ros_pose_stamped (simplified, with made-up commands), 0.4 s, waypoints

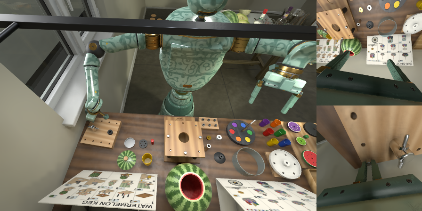R 378 -618 55, -4 -38 -92, 99 -11 0, 14. L 472 249 421, 47 -16 -87, 34 94 1, 110. Base. Camera 810 -176 877, -56 -2 -83, -5 100 1
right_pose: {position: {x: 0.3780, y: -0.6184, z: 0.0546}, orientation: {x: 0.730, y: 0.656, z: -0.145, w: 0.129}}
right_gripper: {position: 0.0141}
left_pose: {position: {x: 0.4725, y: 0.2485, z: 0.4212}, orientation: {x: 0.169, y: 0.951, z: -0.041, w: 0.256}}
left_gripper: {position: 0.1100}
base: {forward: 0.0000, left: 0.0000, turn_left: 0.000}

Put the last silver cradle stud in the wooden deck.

right_pose: {position: {x: 0.3817, y: -0.5756, z: 0.0974}, orientation: {x: 0.687, y: 0.700, z: -0.136, w: 0.137}}
right_gripper: {position: 0.0092}
left_pose: {position: {x: 0.4725, y: 0.2487, z: 0.4212}, orientation: {x: 0.169, y: 0.951, z: -0.041, w: 0.256}}
base: {forward: 0.0001, left: 0.0002, turn_left: 0.000}
